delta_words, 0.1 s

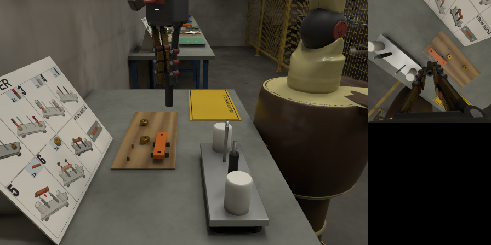R -38 170 663, 0 100 1, -72 -1 70, 18. Camera 410, 0 41 91, 100 0 0

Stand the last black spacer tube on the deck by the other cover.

R right 45 up 14 near 24 ccw 7 tipright 1 close 7
